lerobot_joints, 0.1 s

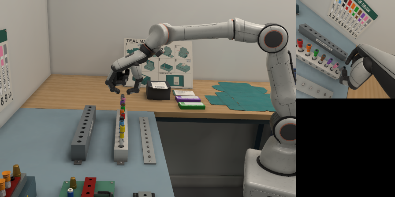R joints -4 14 85 3 51 -40, 718 112 121, 4 1 -100, 92 39 4, 12, tips 25 44 154, 25 90 156, 9 63 98, -14 57 88, -31 57 79. Torso joints 337. Camera 268 1184 514, 29 -90 -33, -95 -32 6
{"j1.pos": -4.1, "j2.pos": 13.5, "j3.pos": 85.4, "j4.pos": 3.1, "j5.pos": 51.4, "j6.pos": -40.5, "grip.pos": 8, "thumb_x.pos": 24.6, "thumb_y.pos": 43.6, "thumb_z.pos": 154.5, "index_x.pos": 24.6, "index_y.pos": 90.0, "index_z.pos": 156.4, "middle_x.pos": 9.1, "middle_y.pos": 62.8, "middle_z.pos": 97.9, "ring_x.pos": -13.9, "ring_y.pos": 57.2, "ring_z.pos": 88.2, "little_x.pos": -30.9, "little_y.pos": 57.0, "little_z.pos": 79.1, "t1.pos": 337.0}

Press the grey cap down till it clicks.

{"j1.pos": -4.1, "j2.pos": 13.7, "j3.pos": 84.3, "j4.pos": 2.4, "j5.pos": 52.5, "j6.pos": -40.3, "grip.pos": 8, "thumb_x.pos": 24.7, "thumb_y.pos": 43.5, "thumb_z.pos": 154.8, "index_x.pos": 24.5, "index_y.pos": 90.1, "index_z.pos": 156.4, "middle_x.pos": 9.1, "middle_y.pos": 62.2, "middle_z.pos": 103.2, "ring_x.pos": -13.9, "ring_y.pos": 57.3, "ring_z.pos": 90.9, "little_x.pos": -30.7, "little_y.pos": 56.6, "little_z.pos": 80.9, "t1.pos": 337.0}
